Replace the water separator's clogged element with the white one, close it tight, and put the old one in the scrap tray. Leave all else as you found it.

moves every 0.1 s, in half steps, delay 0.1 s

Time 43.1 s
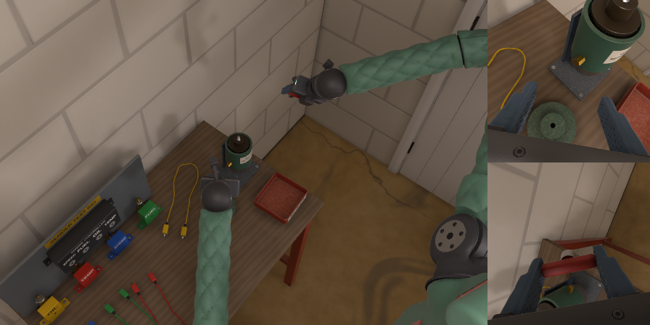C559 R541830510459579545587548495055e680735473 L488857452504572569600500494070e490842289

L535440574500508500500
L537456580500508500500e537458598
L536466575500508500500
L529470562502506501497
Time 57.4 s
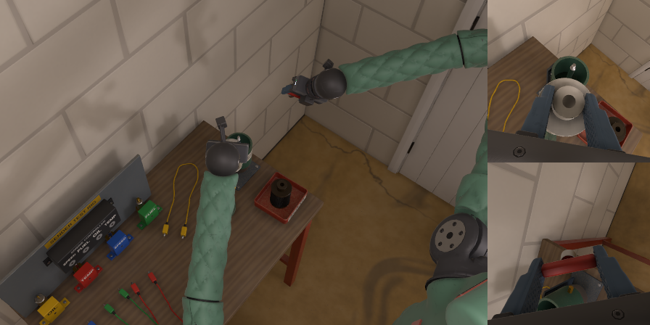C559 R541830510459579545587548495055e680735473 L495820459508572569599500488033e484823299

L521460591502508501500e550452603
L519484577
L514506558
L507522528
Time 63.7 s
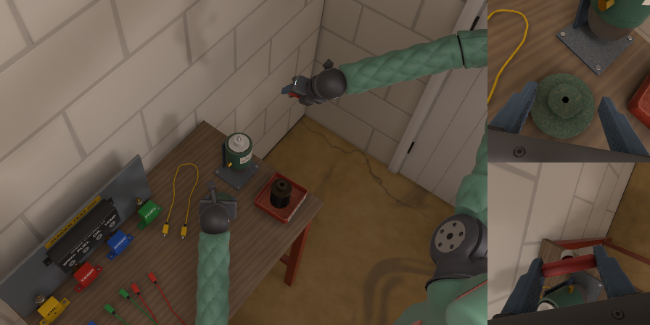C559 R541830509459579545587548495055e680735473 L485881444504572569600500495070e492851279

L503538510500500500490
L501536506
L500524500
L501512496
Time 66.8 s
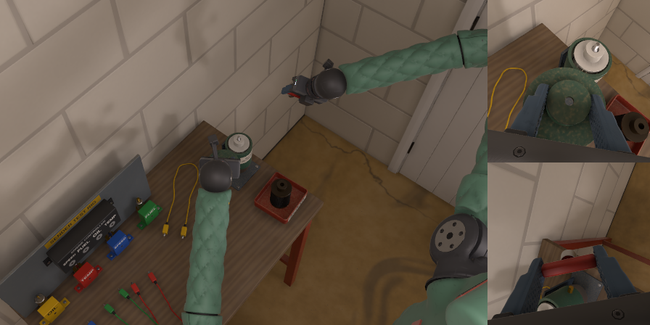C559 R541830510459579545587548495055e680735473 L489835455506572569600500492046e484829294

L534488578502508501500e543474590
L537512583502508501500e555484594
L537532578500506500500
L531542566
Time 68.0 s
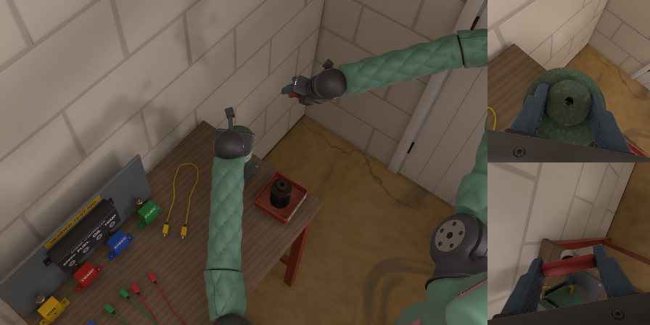C559 R541830510459579545587548495055e680735473 L500844481511572568599500484046e499824318

hold
L501500496
L501504496
L502504497
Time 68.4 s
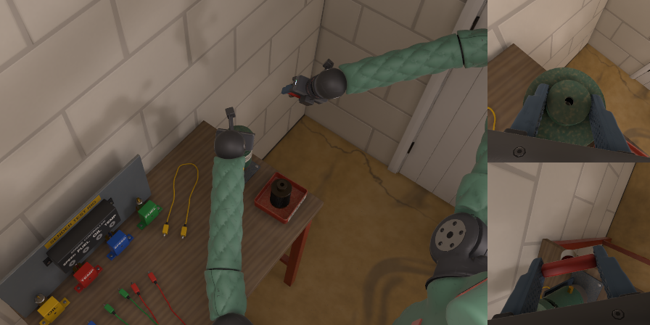C559 R541830510459579545587548495055e680735473 L500845482511572568599500484046e499825318

L502502497
L502502497
L502504497
L502504497
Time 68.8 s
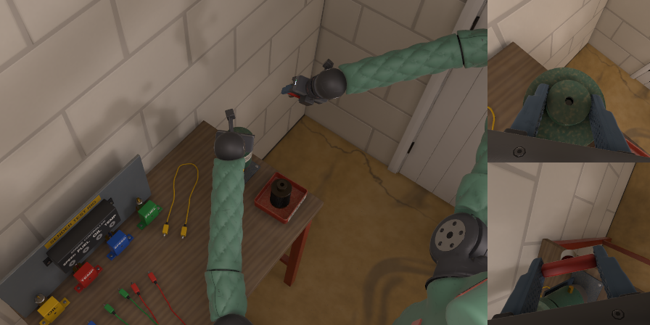C559 R541830510459579545587548495055e680735473 L500847481511572568599500484046e499825318

L502504497
L501504496
L501504496
L502506497
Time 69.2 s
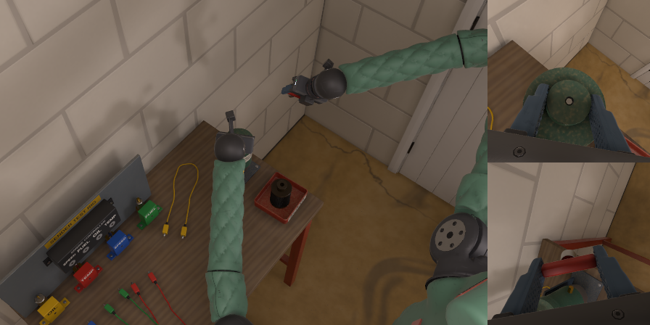C559 R541830510459579545587548495055e680735473 L500849481511572568599500484046e499826318

L502506497
hold
hold
L502496497
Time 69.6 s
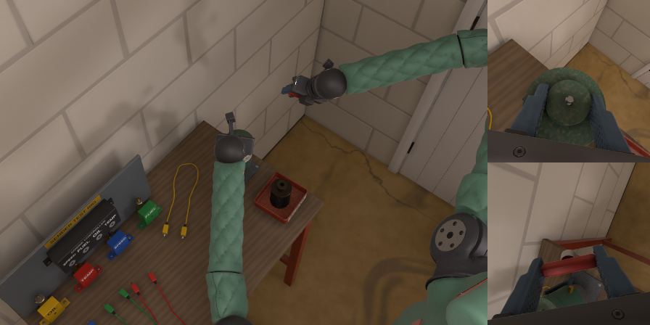C559 R541830510459579545587548495055e680735473 L500850481511572568599500484046e500827318

hold
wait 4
L500496497500500500524
hold
hold
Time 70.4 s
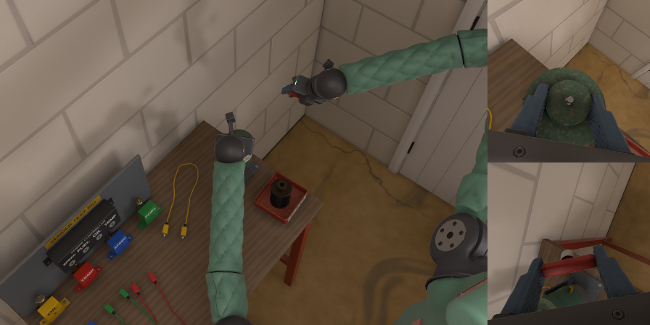C559 R541830510459579545587548495055e680735473 L500850481511572568599500484056e500827318

L502496497
R493498490497500498500 L502484497
R476500479492500491500 L502464497
R455502464485500484500 L498448486
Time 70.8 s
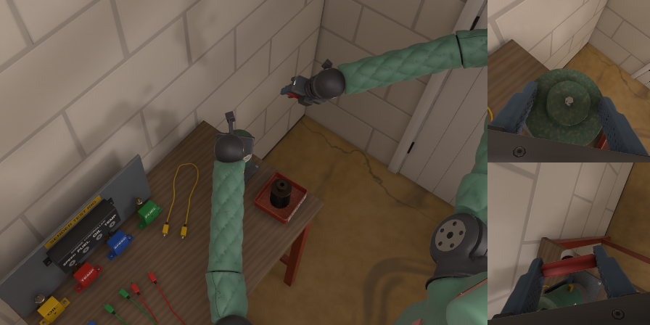C559 R539830509460580544588547495055e679736473 L500848481511572568599500484070e499827318

R439504451478500479500 L491444466
R429506444474500475500 L483450440500498500500
R428504443474500475500 L475458416500494500500
R431502443474500475500 L471466403500492500500
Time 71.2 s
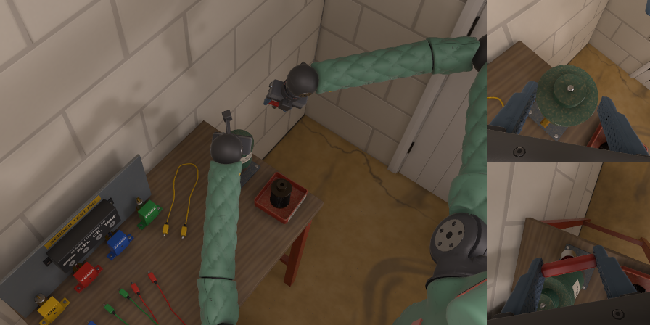C559 R525832499474592528595530488055e667754481 L497838472510572568599500486070e493824312

R434502445475500476500 L470474400500492500500e467522428
R432504444474500475500 L469478394500490500500
R431508443474502475500e363628499 L469482394500490500500
R434514448478500479500 L470482397500490500500
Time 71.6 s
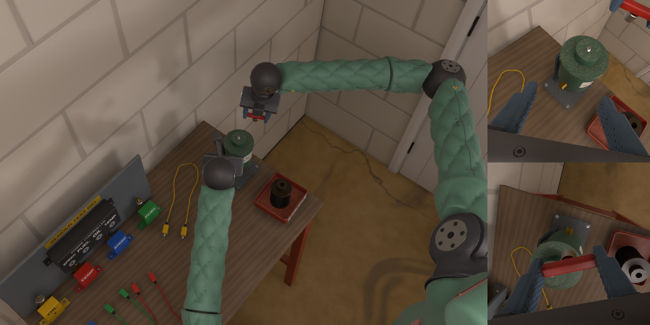C559 R510834487492599508598509484055e644785486 L490833450505572569600500493070e484828293

R447524460488500489500 L472484404498492499500
R466530475496500495500 L479486419498494499500
R488526489 L487488445500494500500
R501518496 L494492465
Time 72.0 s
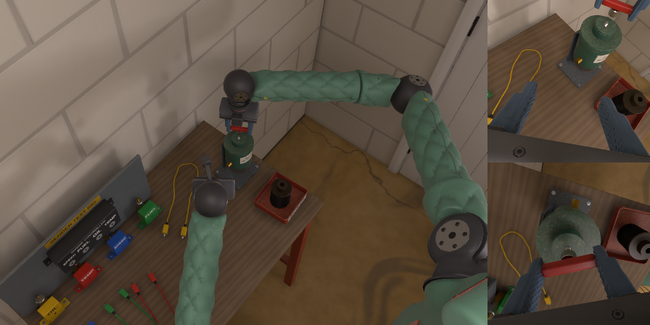C559 R499840480501600500599499484055e626799484 L483830432501572569600500499070e477831276

L499496484
hold
hold
hold
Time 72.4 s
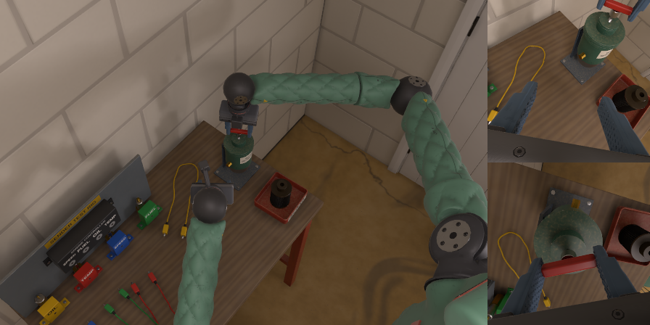C559 R500842480501600500599500484055e625800484 L483830429500572569600500500070e476831271

hold
hold
R504494498
R504494498
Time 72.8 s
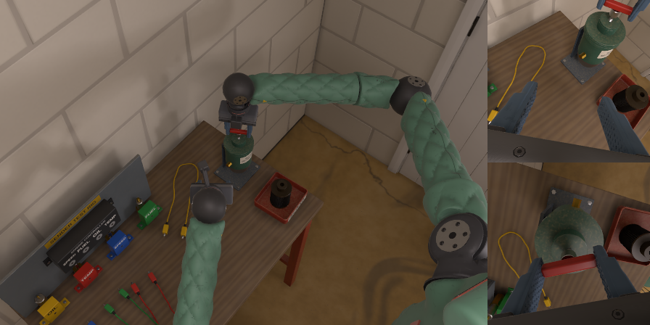C559 R499842480501600500599500484055e625800484 L482830429500572569600500500070e476831271

hold
hold
R501498496
R501502496
R501506496
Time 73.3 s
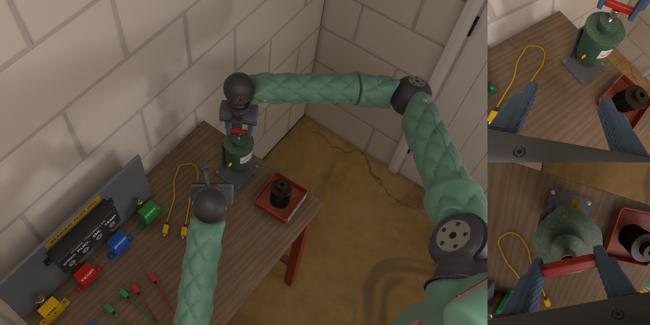C559 R500842480501600500599500483055e626800484 L483830429500572569600500500070e476831272

R502506497
R502504497
R502504497500504500500
R502502497499528502500
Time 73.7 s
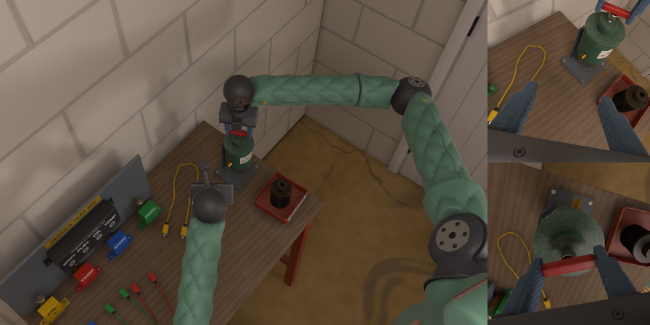C559 R499844480500600500599500483055e626800484 L482830429500572569600500500070e476831272

R502502497500554500500
R502502497500578500500
R502502497500594500500
R502500497500604500500
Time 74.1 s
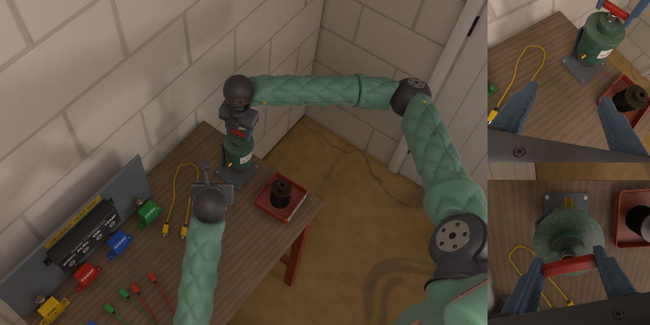C559 R499844480500600500586500450055e625801484 L483830429500572569600500500070e476831272

R504498498500608500500
R504496498500608500500
R504494498500606500500
R502494497502598501500
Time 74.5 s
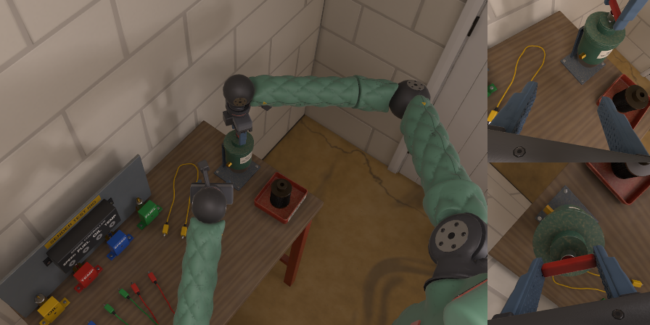C559 R499844480500600500525500403055e625804483 L482830429500572569600500500070e476831272

R502492497502582501500
R502492497500550500500
hold
hold
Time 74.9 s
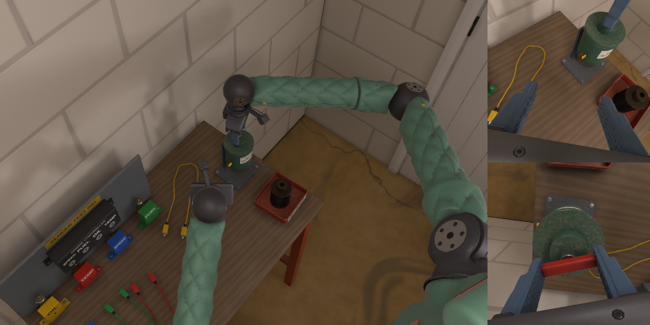C559 R499844480500600500468500405055e625805483 L482830429500573569600500500070e476831272

hold
R502496497
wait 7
R502496497500500500519
hold
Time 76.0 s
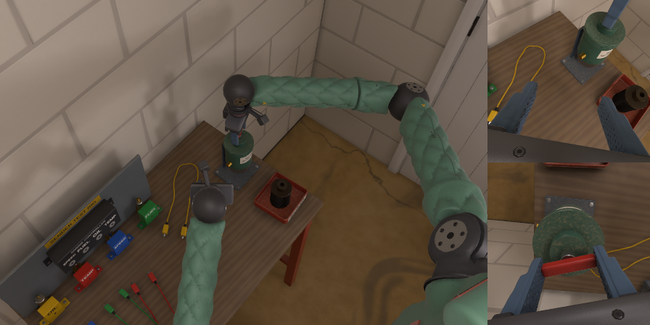C559 R499844480500600500467500406055e625805483 L483830429500572569600500500070e476831272

hold
hold
R496496502
R479492514502498501500
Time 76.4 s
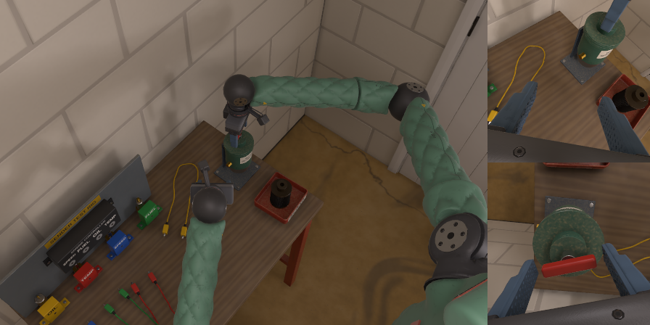C559 R499844479500600500467500406074e625805483 L483830429500572569600500500070e476831272

R469488532502496501500
R483490552500494500500
R509494567500494500500
R540494563500494500500
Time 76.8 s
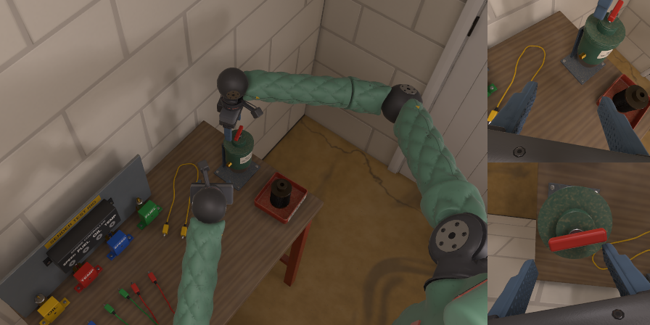C559 R495843487500600500469500405074e620806482 L482830429500572569600500500070e476831272

R562494541
R567494498502496501500
R557496458502494501500
R521496433501494498500
